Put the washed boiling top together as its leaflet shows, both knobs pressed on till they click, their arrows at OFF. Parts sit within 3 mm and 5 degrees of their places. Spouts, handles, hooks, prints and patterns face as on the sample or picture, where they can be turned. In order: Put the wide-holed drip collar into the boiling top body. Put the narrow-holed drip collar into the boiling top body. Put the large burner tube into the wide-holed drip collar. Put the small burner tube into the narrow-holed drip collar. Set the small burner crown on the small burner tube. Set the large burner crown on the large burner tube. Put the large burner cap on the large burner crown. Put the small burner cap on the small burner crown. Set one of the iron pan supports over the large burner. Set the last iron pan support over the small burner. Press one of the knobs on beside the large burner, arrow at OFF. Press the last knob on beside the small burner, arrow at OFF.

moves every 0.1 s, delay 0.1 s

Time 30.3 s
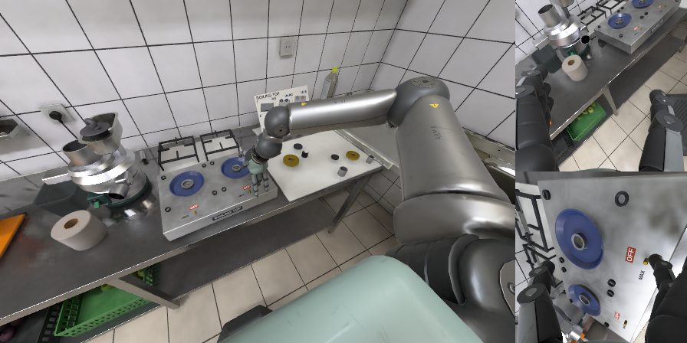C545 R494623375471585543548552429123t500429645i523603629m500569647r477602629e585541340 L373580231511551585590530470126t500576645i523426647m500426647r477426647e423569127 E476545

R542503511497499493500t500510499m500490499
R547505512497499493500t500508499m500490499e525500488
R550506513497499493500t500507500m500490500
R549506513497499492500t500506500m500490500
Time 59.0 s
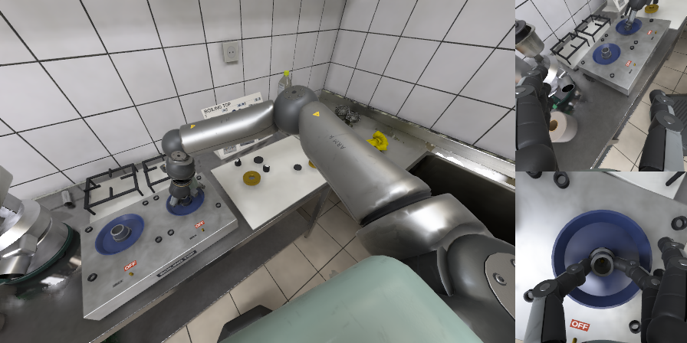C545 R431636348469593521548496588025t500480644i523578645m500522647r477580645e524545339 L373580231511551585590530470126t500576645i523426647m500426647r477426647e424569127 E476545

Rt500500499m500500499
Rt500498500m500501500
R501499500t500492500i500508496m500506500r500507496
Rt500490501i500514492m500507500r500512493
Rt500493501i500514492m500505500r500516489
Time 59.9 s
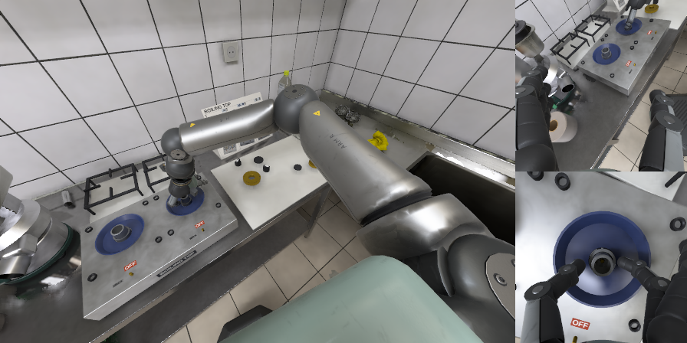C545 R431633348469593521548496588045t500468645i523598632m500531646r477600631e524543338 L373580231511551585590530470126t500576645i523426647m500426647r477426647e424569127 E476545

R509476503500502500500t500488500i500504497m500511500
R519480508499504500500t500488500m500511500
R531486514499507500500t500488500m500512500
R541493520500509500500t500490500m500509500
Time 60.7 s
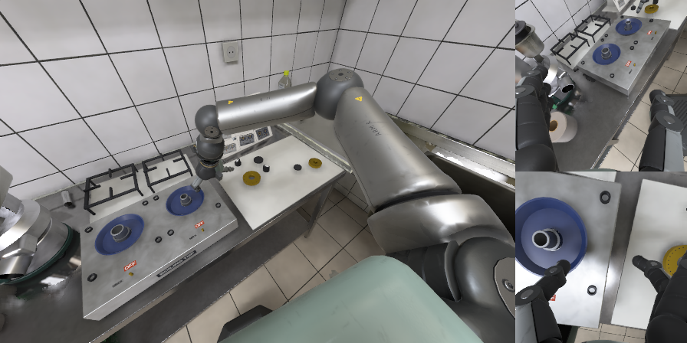C545 R460626362474593527567497575082t500449645i523602629m500549646r477603629e549538343 L373580231511551585590530470126t500576645i523426647m500426647r477426647e424569127 E476545

R548505522500511500500
R549506523500511500500
R549507523500511500500
R549507523500511500500
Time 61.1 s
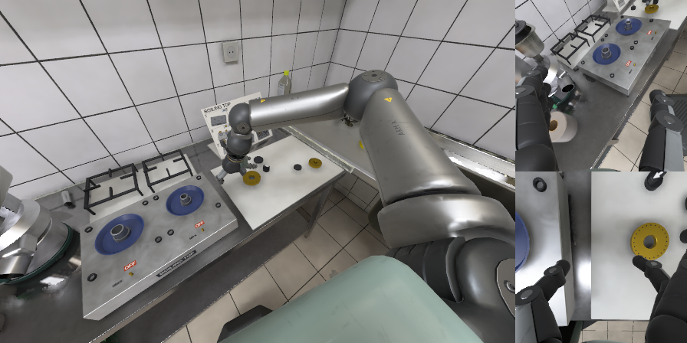C545 R478628372478593531577497564083t500449645i523602629m500549646r477603629e562539344 L373580231511551585590530470126t500576645i523426647m500426647r477426647e424569127 E476545

R549506523500511500500
R548506523500511500500
R550506523500511500500
R549506523500511500500e527504492
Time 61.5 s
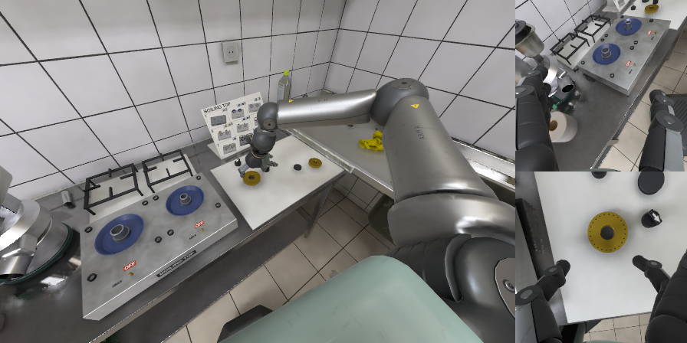C545 R499631383483593534586498550083t500449645i523602629m500549646r477603629e578542342 L373580231511551585590530470126t500576645i523426647m500426647r477426647e423569127 E476545

R549506523500512500500e526503491
R548506523500511500500e524504491
R548506523500511500500
R549507523500511500500
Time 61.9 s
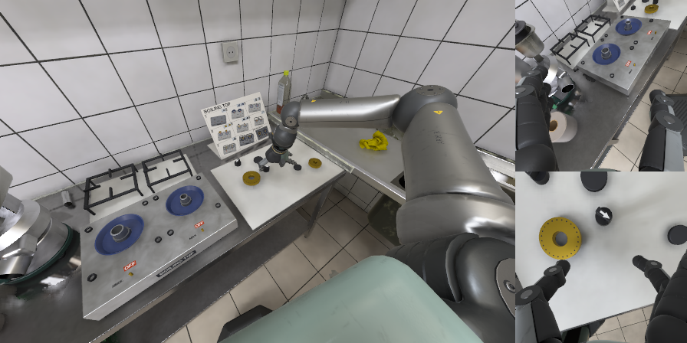C545 R520635394489593536594498535083t500449645i523602629m500549646r477603629e590544338 L373580231511551585590530470126t500576645i523426647m500426647r477426647e423569127 E476545

R549507523500511500500
R549506524501511500500
R548506523501511500500
R548506523500512500500
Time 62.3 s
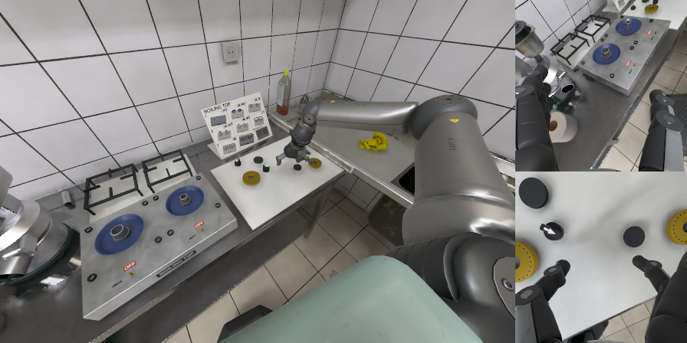C545 R541638405495593537598498519083t500449645i523602629m500549646r477603629e598547334 L373580231511551585590531470126t500576645i523426647m500426647r477426647e423569127 E476545

R548506523500511500500
R548506523501511500500e505502497
R548506523501511500500
R543504521500510500500
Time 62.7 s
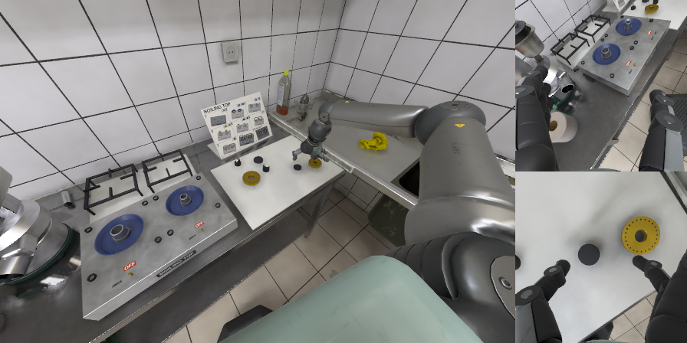C545 R565641418501593538600499500083t500449645i523602629m500549646r477603629e602549332 L373580231511551585590531470126t500576645i523426647m500426647r477426647e423569127 E476545

R538504518500509499500
R529503513501507499500
R519502508501505500500
R510500504
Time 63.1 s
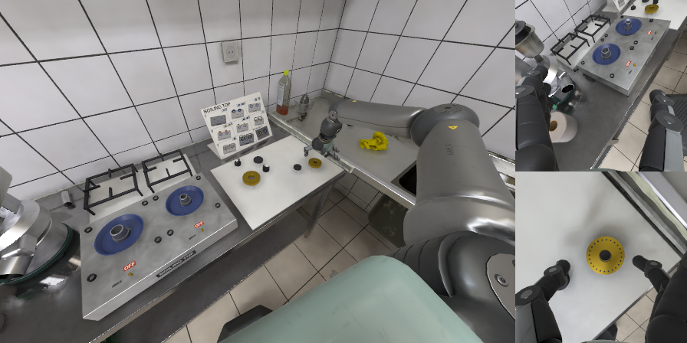C545 R577643424505593537599498490083t500449645i523602629m500549646r477603629e601551333 L373580231511551585590531470126t500576645i523426647m500426647r477426647e423569127 E476545

hold
hold
hold
hold
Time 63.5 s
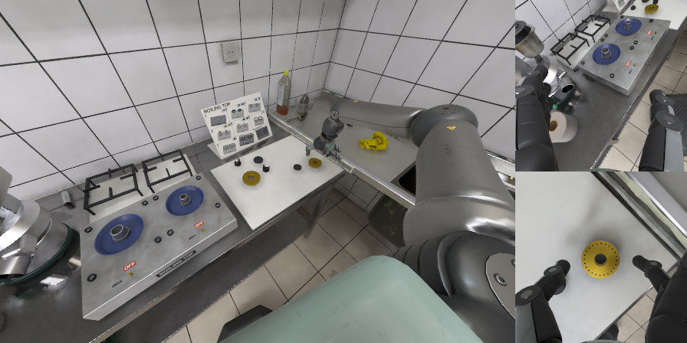C545 R578643425506593537599499488083t500449645i523602629m500549646r477603629e601551333 L373580231511551585590531470126t500576645i523426647m500426647r477426647e423569127 E476545

R500505499
R499511498
R499517498
R499521498500500499500
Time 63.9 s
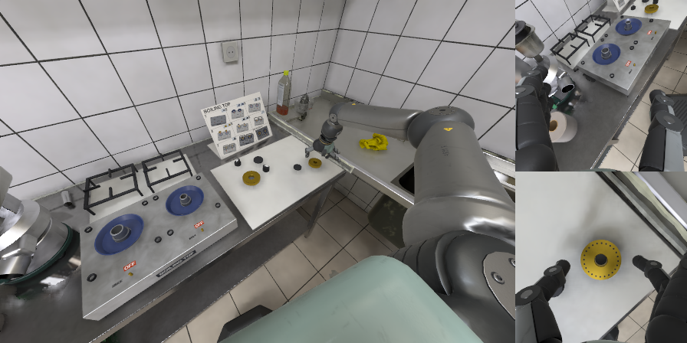C545 R578646425506593537599499488083t500449645i523602629m500549646r477603629e601553333 L373580231511551585590531470126t500576645i523426647m500426647r477426647e423569127 E476545

R499520498
R499516499
R500512499
R501509498
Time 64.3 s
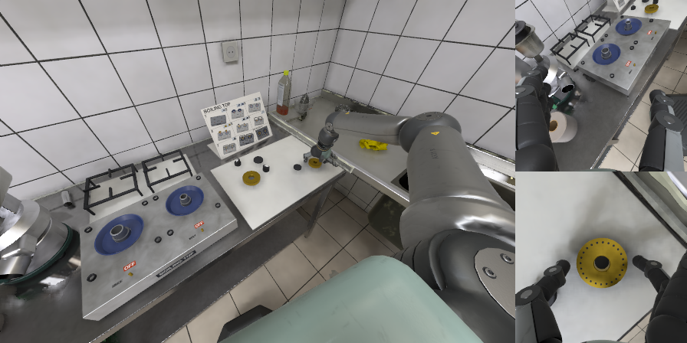C545 R578656424507593537599497488083t500449645i523602629m500549646r477603629e598557335 L373580231511551585590531470126t500576645i523426647m500426647r477426647e423569127 E476545

R500503499
hold
R500499499
hold
Rt500503500m500498500
Rt500507500m500494500
Rt500506500
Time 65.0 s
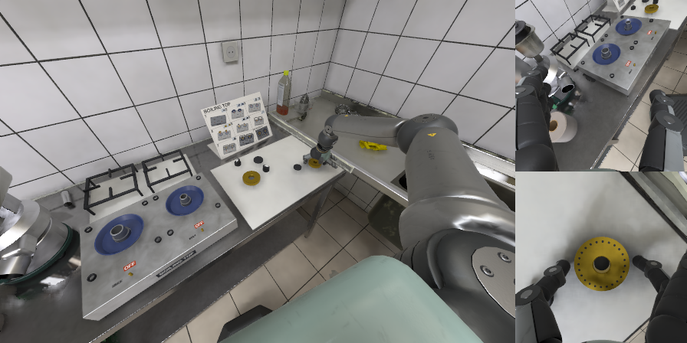C545 R578657424507593537599498488081t500450645i523602629m500548646r477603629e598557335 L373580231511551585590531470126t500576645i523426647m500426647r477426647e423569127 E476545

Rt500503500m500495500
Rt500501500m500495500
Rt500501500m500495500
Rt500502500m500495500
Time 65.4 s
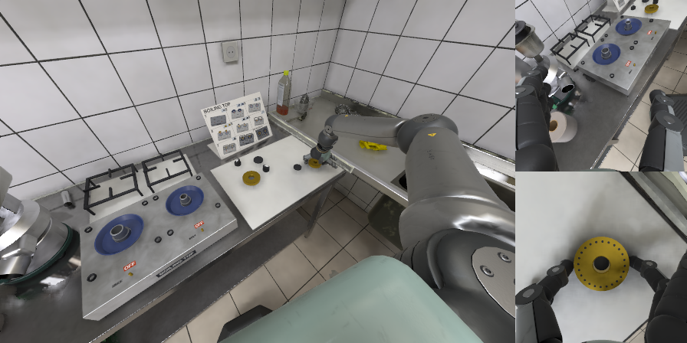C545 R578657424507593537599498488070t500454645i523602629m500542646r477603629e598557335 L373580231511551585590531470126t500576645i523426647m500426647r477426647e423569127 E476545

Rt500504500m500500501
Rt500505500m500501500
Rt500501500m500498500
Rt500513499i500498501m500478496r500498502
Rt500526495i500496504m500459488r500495504
R501498499t500536490i500494505m500449479r500494505
R500492499i500494505m500451480r500494505
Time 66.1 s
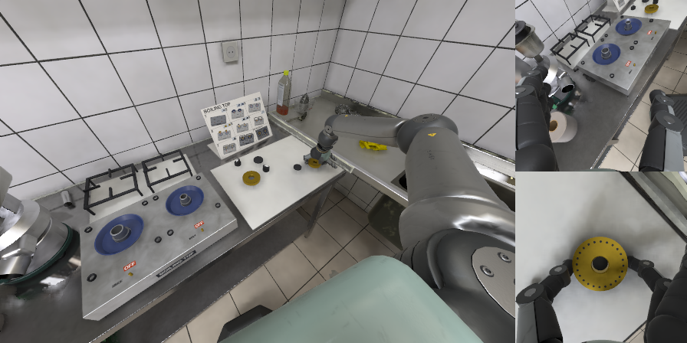C545 R578657424507593537599498488063t500457645i523600632m500538646r477599632e598557335 L373580231511551585590531470126t500576645i523426647m500426647r477426647e423569127 E476545

R498485499t500537489i500494505m500449478r500494505
R492479495500499500500i500493505r500494505
R484476490500497500500i500493505r500494504
R473474485500495500500
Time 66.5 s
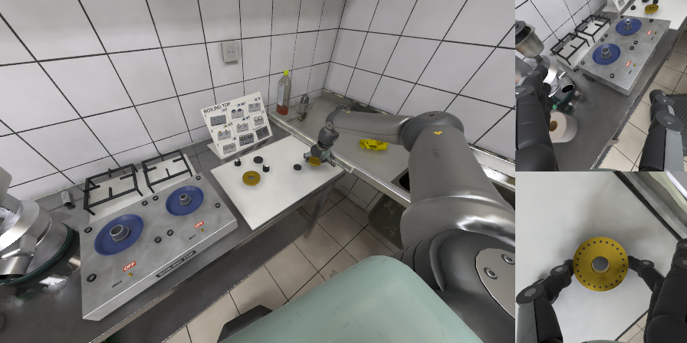C545 R576651423506593537599498490062t500459644i523592638m500538646r477592638e600554333 L373580231511551585590531470126t500576645i523426647m500426647r477426647e423569127 E476545

R464473481500493500500t500536490i500496503r500497502
R460473479500492500500r500495503e502487498
R458474478500491501500i500499500e500487499
R458474478500492501500e496486501
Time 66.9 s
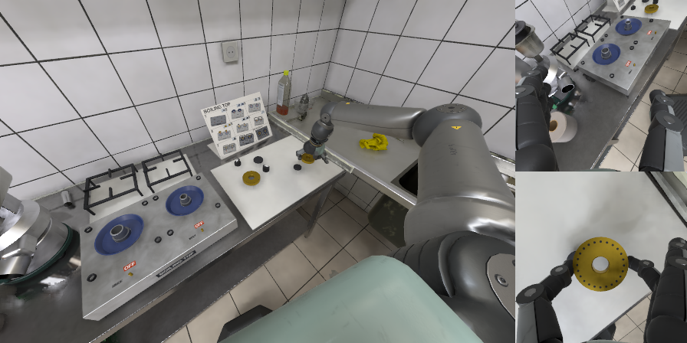C545 R560640414502592538600498500062t500459644i523588641m500538646r477587641e602549332 L373580231511551585590531470126t500576645i523426647m500426647r477426647e423570127 E476545

R458475477500492500500
R457473477500491500500i500504497r500498501
R460475478500491500500
R463477480500492501500
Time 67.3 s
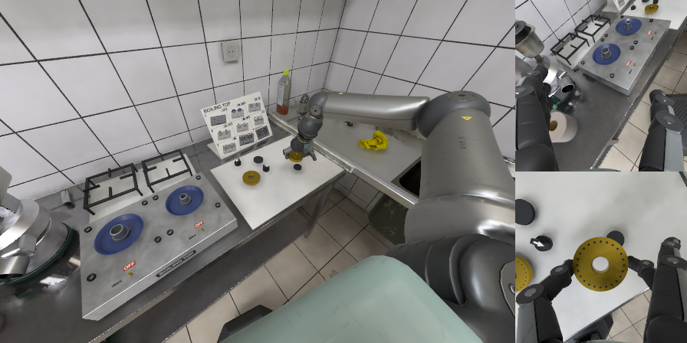C545 R542629404497592538599498513062t500459644i523583644m500538646r477584643e599543333 L373579231511551585590531470126t500576645i523426647m500426647r477426647e423569127 E476545

R469480483499494501500r500498501
R477485487499496500500
R485490492500497500500
R493495495
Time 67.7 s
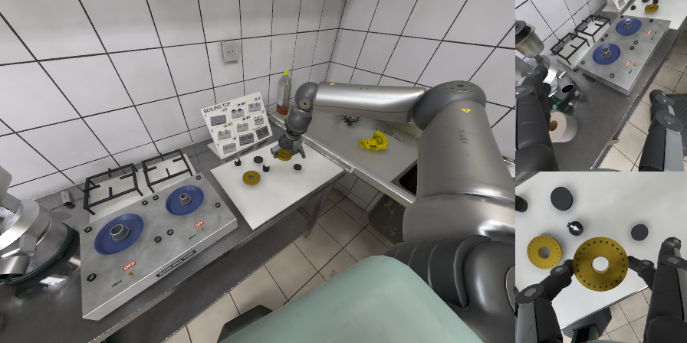C545 R530622398494592538598498521062t500459644i523583643m500538646r477583643e596540335 L373579231511551585590530470126t500576645i523426647m500426647r477426647e423569127 E476545

hold
Rr500498501
hold
B500501501
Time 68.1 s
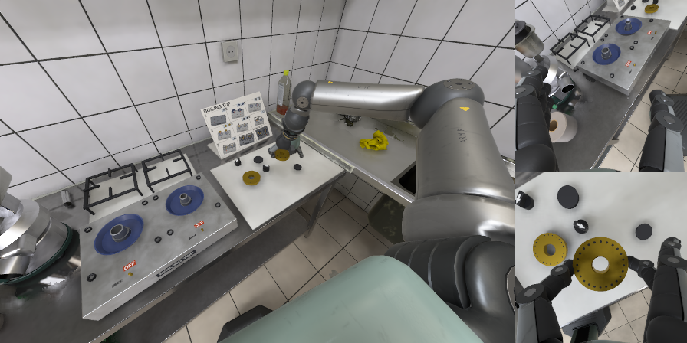C545 R528621397493592537597498522062t500459644i523583643m500538646r477581644e595540335 L373579231511551585590531470126t500576645i523426647m500426647r477426647e423569127 E476545

B499509511
B497522528
B495534545
B494541553
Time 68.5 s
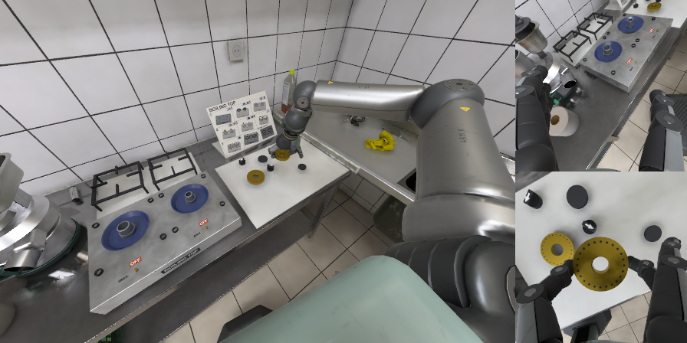C545 R527622397492593537597499522062t500459644i523583643m500538646r477581644e588540334 L372578230511552585590531470126t500576645i523426647m500426647r477426647e421569122 E476545

B494541551
B495533541
B497516522
hold
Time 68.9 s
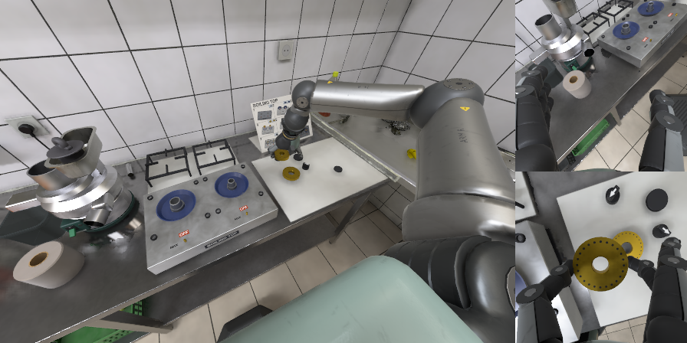C545 R529620398494592538597497522062t500459644i523583643m500538646r477581644e598540336 L373580231512551585591530470126t500576645i523426647m500426647r477426647e427569128 E476545

hold
hold
hold
hold
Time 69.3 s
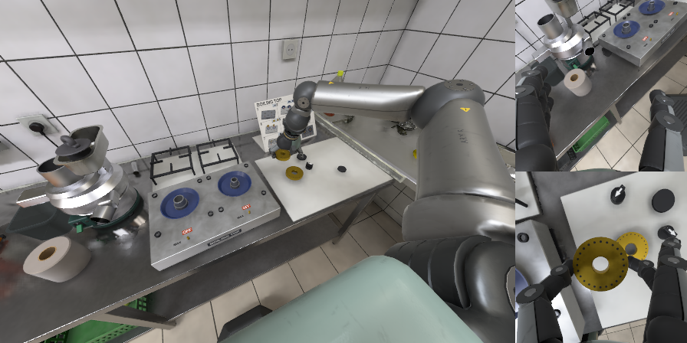C545 R528622397493593537598499522062t500459644i523583643m500538646r477581644e594540334 L373578231511551585590531469126t500576645i523426647m500426647r477426647e421569126 E476545

hold
hold
hold
hold
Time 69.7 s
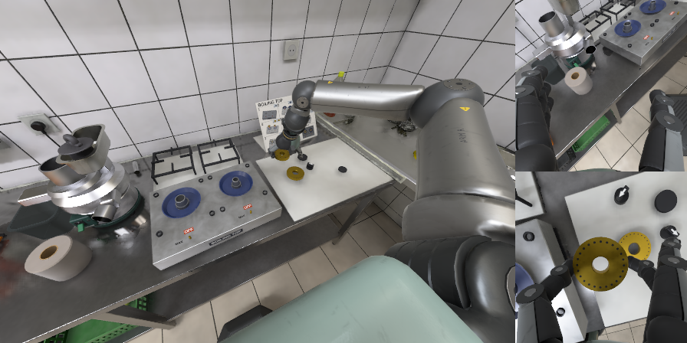C545 R528621397493592538597498522062t500459644i523583643m500538646r477581644e596540335 L373580231512551585590530470126t500576645i523426647m500426647r477426647e424569127 E476545

R500499499
R493498495500499500500
R486498491500497500500
R477498487500495500500
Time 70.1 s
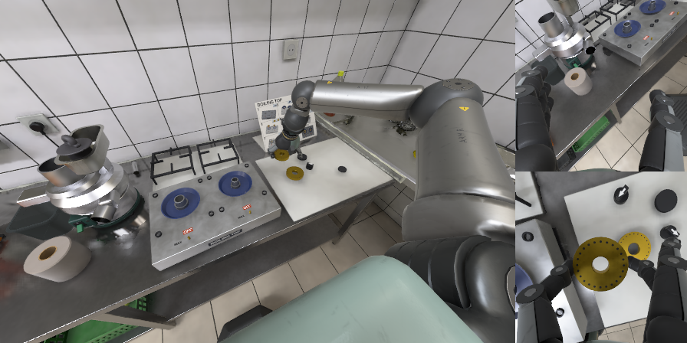C545 R527621396493593537597498523062t500459644i523583643m500538646r477581644e595540335 L373579231511551585590531470126t500576645i523426647m500426647r477426647e423569127 E476545

R469498483500493500500
R460499479500492500500
R457499477500491500500
R454498475500490500500e472493509
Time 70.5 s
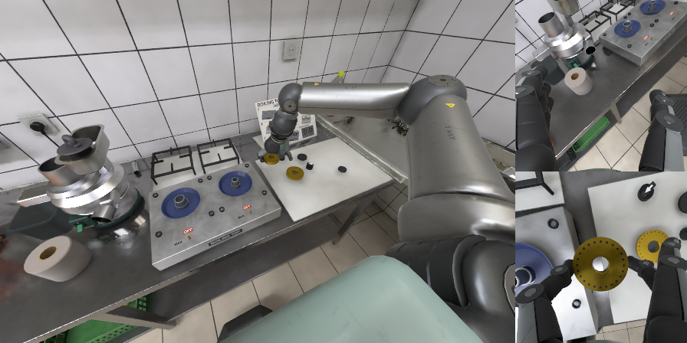C545 R513621390489593536595498532062t500459644i523583643m500538646r477581644e588539338 L373579231511551585590531470126t500576645i523426647m500426647r477426647e423569127 E476545

R455498476500491501500
R454499476500491501500
R457501476500491500500
R461503479500492500500
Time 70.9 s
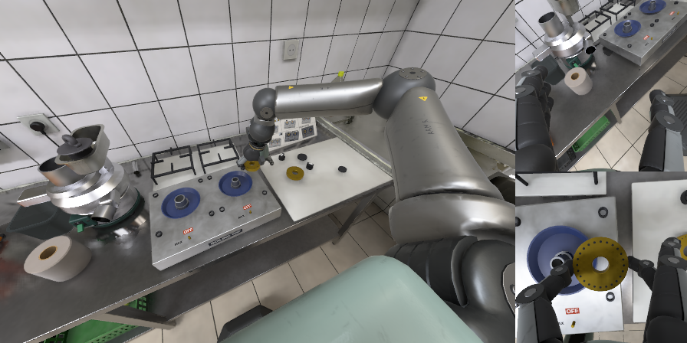C545 R491621377484592534588498547062t500459644i523583643m500538646r477581644e571537342 L373579231511551585590530470126t500576645i523426647m500426647r477426647e423569127 E476545

R468506483500493500500
R481509489500495501500
R491509494
R498506497
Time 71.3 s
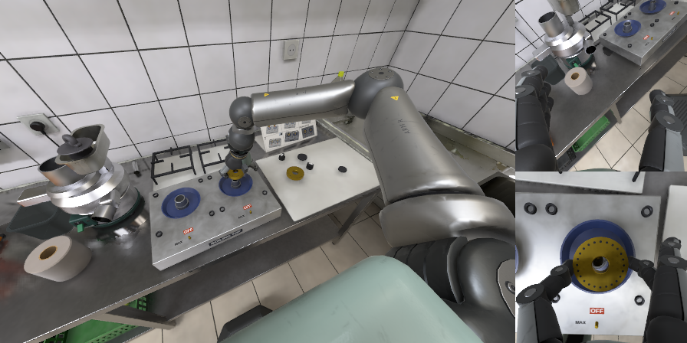C545 R479625371481592533584498555062t500459644i523583643m500538646r477581644e563539344 L373579231511551585590530470126t500576645i523426647m500426647r477426647e424569127 E476545

hold
hold
hold
R502502499
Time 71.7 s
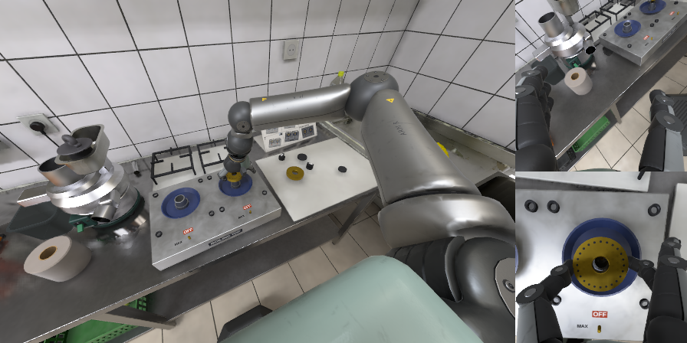C545 R478626370480592533584499555062t500459644i523583643m500538646r477581644e563539344 L373579231511551585590530470126t500576645i523426647m500426647r477426647e423569127 E476545

R503507499
R503509499
R502507499
R502506499
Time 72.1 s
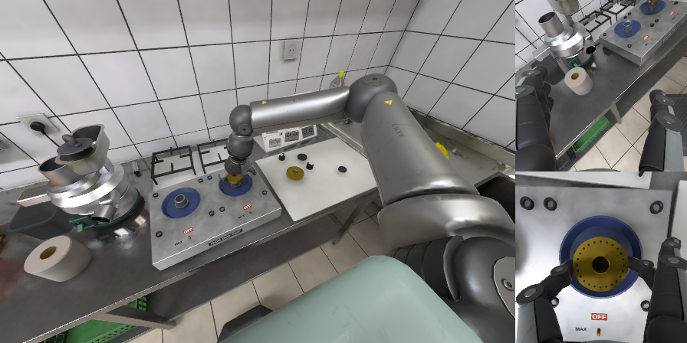C545 R478629370480592533584499555062t500459644i523583643m500538646r477581644e563541344 L373579231511551585590530470126t500576645i523426647m500426647r477426647e423569127 E476545

R501506499
hold
hold
hold
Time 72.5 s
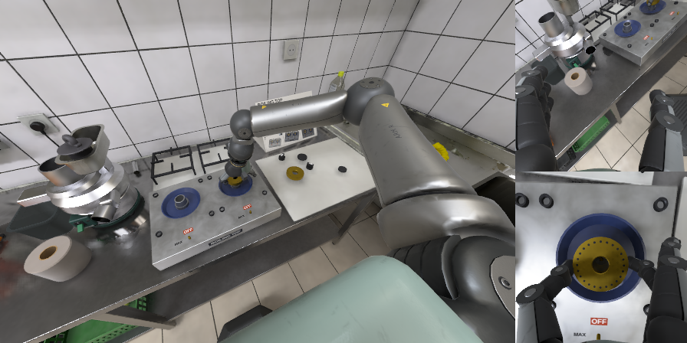C545 R478632370480592533584499555062t500459644i523583643m500538646r477581644e563542344 L373579231511551585590530470126t500576645i523426647m500426647r477426647e423569127 E476545

R502499500500500499500t500528494i500504497m500459487
R502498500499500499500t500510499i500502499m500485498
Rt500499500i500501500m500500501
Rm500500499
Rt500499500m500499500
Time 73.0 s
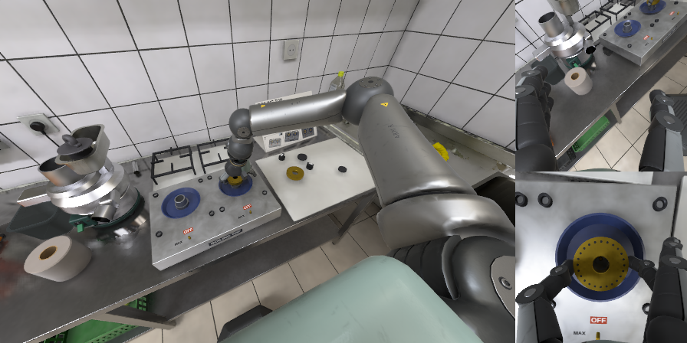C545 R478631370481593532584498555065t500458645i523584643m500540647r477581644e562542344 L373579231511551585590530470126t500576645i523426647m500426647r477426647e423569127 E476545

Ri500499500m500499500
Rt500498500i500503498m500502500r500504498
Rt500494500i500509494m500507500r500510494
Rt500491500i500513491m500509500r500513492
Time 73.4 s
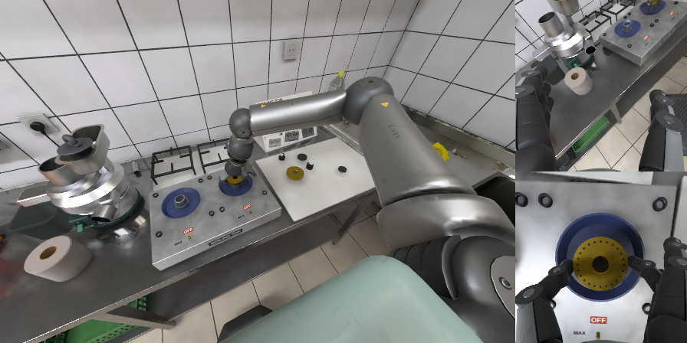C545 R478631370481593532584498555069t500455645i523585642m500542647r477583643e562542344 L373579231511551585590530470126t500576645i523426647m500426647r477426647e423569127 E476545

Rt500494500i500512492m500506500r500512492
Rt500499500i500510492m500501500r500511491
R501494499t500498500i500507494m500502500r500509493
R501486499t500495500i500505496m500505500e500489498
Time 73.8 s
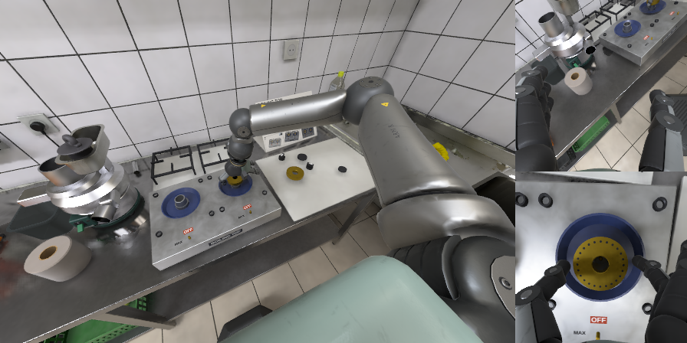C545 R478630370481593532584498555082t500449645i523599632m500549647r477599632e562542344 L373579231511551585590530470126t500576645i523426647m500426647r477426647e423569127 E476545

R504478501t500491500m500509500r500504497
R507472502500502500500t500491500m500509500
R516476506500505500500
R527484511500508500500
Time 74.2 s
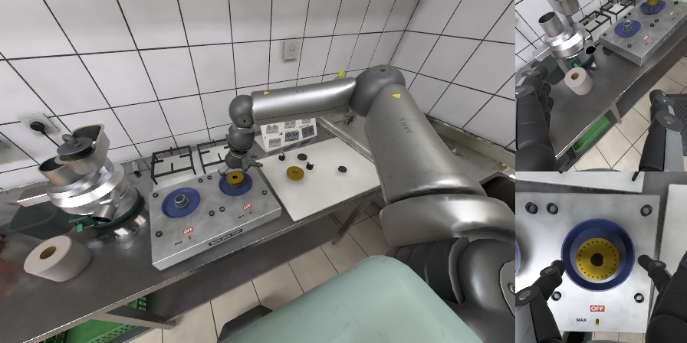C545 R480621371481593533585498553098t500441645i523603629m500558647r477602629e564537343 L373579231511551585590530470126t500576645i523426647m500426647r477426647e423569127 E476545

R538495516500511500500
R545504520500513500500
R548512521500514500500
R547516520500514500500
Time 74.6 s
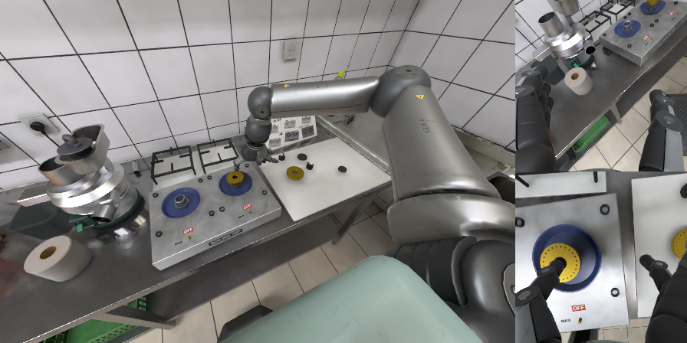C545 R497620379487593535593499537102t500440645i523602629m500559647r477603629e574536342 L373579231511551585590530470126t500576645i523426647m500426647r477426647e423569127 E476545

R546517520501514500500e525509494
R546519520501514500500e522509494
R546520520500514500500
R545520520500514500500
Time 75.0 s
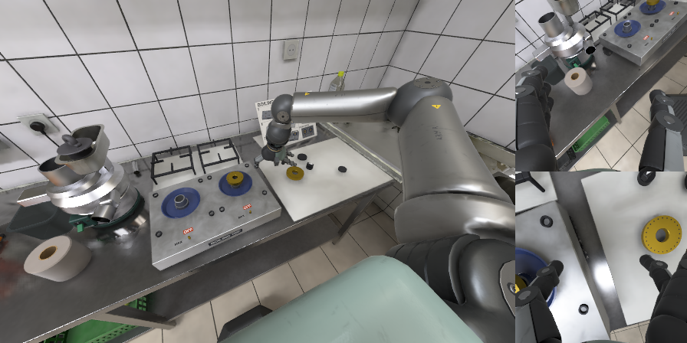C545 R519630390496593537599499514102t500439645i523602629m500559647r477603629e588542339 L373579231511551585590530470126t500576645i523426647m500426647r477426647e423569127 E476545

R546519520501514500500
R546519519501514499500
R541517518501512500500
R537515516500511500500
